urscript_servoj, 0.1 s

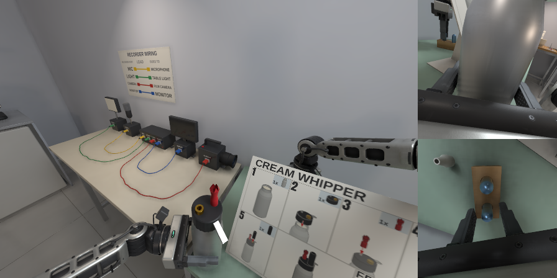R joints 102 58 -124 83 -80 67 19, 476 -391 56, 0 0 -100, -3 100 0, 40. L joints 32 36 -67 97 -35 44 -105, 331 -48 80, -15 -99 1, -99 15 0, 78. Torso joints 477. Base. Camera 131 -11 499, 88 -11 -47, -12 -99 0
servoj([1.7740, 1.0128, -2.1689, 1.4425, -1.4002, 1.1703, 0.3280]) # right
rq_move(161) # right
servoj([0.5608, 0.6239, -1.1737, 1.6852, -0.6143, 0.7738, -1.8287]) # left
rq_move(75) # left
set_torso([0.477])
set_base([0.000, 0.000, 0.0000])

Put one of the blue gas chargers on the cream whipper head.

servoj([1.7664, 1.0106, -2.1690, 1.4389, -1.4014, 1.1623, 0.3274]) # right
rq_move(254) # right
servoj([0.5609, 0.6238, -1.1742, 1.6851, -0.6137, 0.7737, -1.8274]) # left
rq_move(98) # left
set_base([0.000, 0.000, 0.0002])
